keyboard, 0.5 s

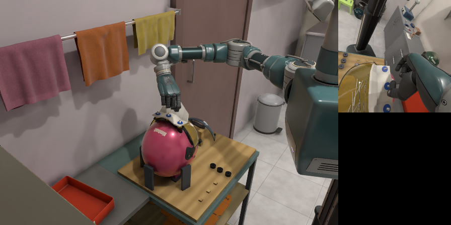R 14 526 943, 0 100 -1, 39 -1 -92, 16, tips 17 25 107, 17 69 108, 6 43 74, -10 40 66, -22 39 60. Base. Camera 1639, 0 50 87, 100 0 0

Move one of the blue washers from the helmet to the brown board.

> a14 f4 w9 q2
